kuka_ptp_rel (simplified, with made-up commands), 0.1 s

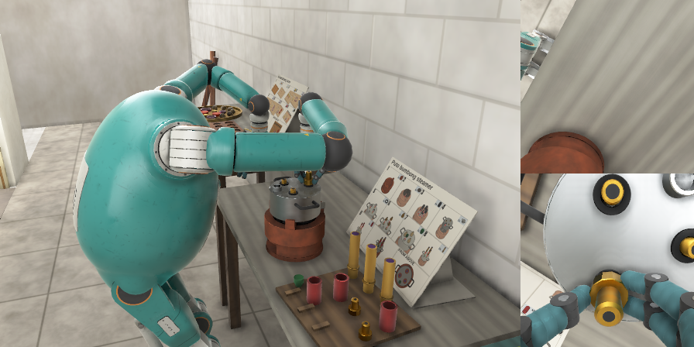R joints 97 33 -62 96 85 -100 -42, 448 6 235, 0 -1 -100, -57 82 -1, 22, tips 0 -20 145, 12 19 146, -12 18 146. L joints 97 84 -84 133 -91 76 101, 362 245 191, 0 2 -100, 87 50 1, 126, tips 0 95 132, 12 -93 134, -12 -93 134. Torso joints 444. Base. Camera -85 -1190 769, 28 89 -37, 95 -30 -2

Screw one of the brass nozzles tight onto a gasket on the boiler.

R: PTP_REL {A1 -0.17, A2 -0.27, A3 0.29, A4 -0.12, A5 -0.25, A6 -0.56, A7 9.34}
R: GRIP(7.1)
